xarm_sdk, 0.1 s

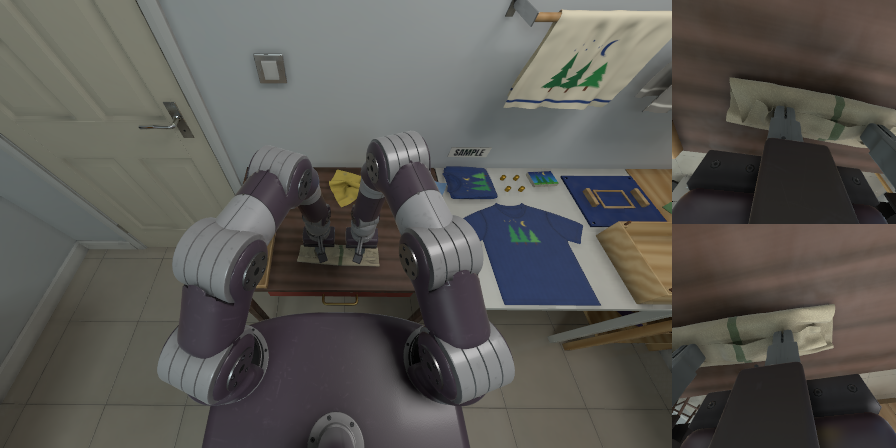R 413 -77 812, 0 0 -100, -2 -100 0, 2. L 418 52 812, 1 0 -100, -2 -100 0, 2. Base. Head 0 57. Camera 13 0 1616, 54 0 -84, 0 -100 0
right.set_servo_cartesian([412.9, -77.0, 812.0, -179.9, 0.2, -1.2])
right.set_gripper_position(15)
left.set_servo_cartesian([418.5, 52.2, 812.3, 179.9, -0.6, -1.0])
left.set_gripper_position(15)
base.move(0.0, 0.0, 0.0)
head.move(0.1, 57.3)

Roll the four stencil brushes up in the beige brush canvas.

right.set_servo_cartesian([412.9, -77.0, 811.5, -179.9, 0.2, -1.2])
left.set_servo_cartesian([418.3, 52.2, 811.4, 179.9, -0.6, -1.0])
left.set_gripper_position(0)
